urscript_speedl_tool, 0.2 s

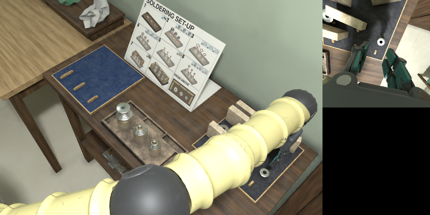R 333 818 453, -1 100 0, 67 1 -74, 44. Camera 977, 0 79 61, 100 0 0

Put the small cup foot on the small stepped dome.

speedl(in_tool([0.028, 0.071, 0.160, 0.00, 0.00, 0.00]), a=5)
rq_move(154)
